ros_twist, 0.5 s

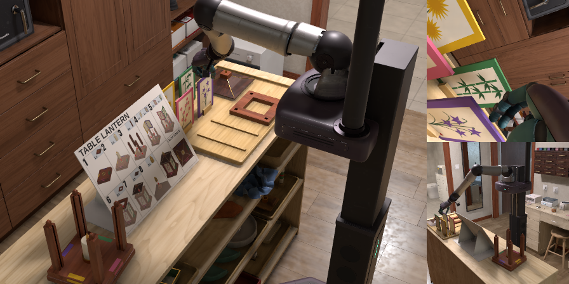R 612 -312 1011, -1 -48 -88, 100 0 -1, 28, tips 15 26 124, 24 68 125, 6 69 125, -10 41 66, -21 39 60. Base. Camera -349 1366 2148, 39 -70 -60, -87 -49 0

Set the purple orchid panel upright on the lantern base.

twist: {linear: {x: 0.000, y: 0.000, z: -0.001}, angular: {x: 0.00, y: 0.00, z: 0.00}}
gripper: {position: 0.018}
thumb: {thumb_x: 0.000, thumb_y: 0.012, thumb_z: 0.000}
index: {index_x: 0.000, index_y: -0.008, index_z: 0.000}
middle: {middle_x: 0.000, middle_y: -0.010, middle_z: 0.000}
ring: {ring_x: 0.000, ring_y: 0.000, ring_z: 0.000}
little: {little_x: 0.000, little_y: 0.000, little_z: 0.000}
cmd_vel: {linear: {x: 0.000, y: 0.000}, angular: {z: 0.000}}
